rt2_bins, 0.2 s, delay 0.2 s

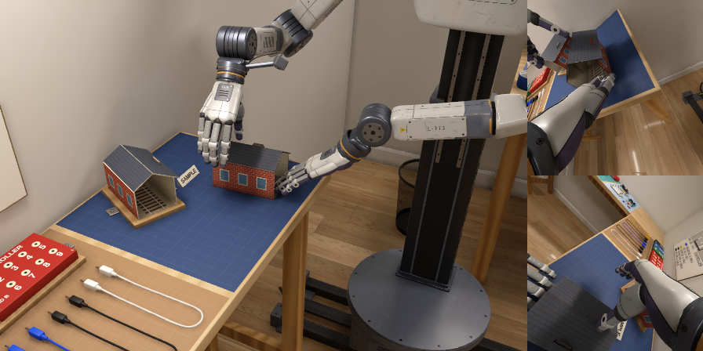R 494 -390 968, 1 0 -100, 98 18 1, 96, tips 15 -12 123, 21 106 124, 4 107 125, -12 107 122, -28 103 103. L 400 -208 842, 0 4 -100, -21 98 4, 30, tips 56 -104 74, 27 -143 96, 4 -155 101, -18 -145 97, -40 -123 85. Base. Camera 1329 124 1533, -74 -39 -55, -46 89 -1

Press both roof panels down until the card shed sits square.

0 127 128 128 128 128 128 0 128 128 128 128 128 128 128 128 128 128 128 128 128 128 128 128 128 128 128 128 128 215 128 128 128 128 128 128 128 128 128 128 128 128 128 128 128 128 128 128
